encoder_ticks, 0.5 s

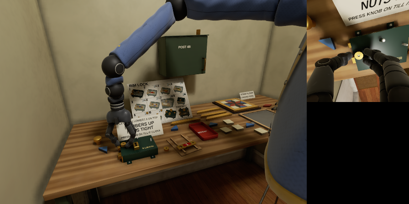R joints 102 5 -126 97 -55 8 -42, 709 89 64, 0 -1 -100, -73 -68 0, 31, tips 0 -27 177, 15 26 178, -15 26 178. Torso joints 723. Base. Camera 160 427 484, 66 -68 -34, -73 -68 -5
3211,2105,615,3156,1428,2135,1572,31,0,-27,177,15,26,178,-15,26,178,723,0,0,2048

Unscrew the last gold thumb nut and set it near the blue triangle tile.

3151,2144,706,3148,1330,2084,2208,30,0,-27,176,15,26,178,-15,26,177,722,0,0,2048
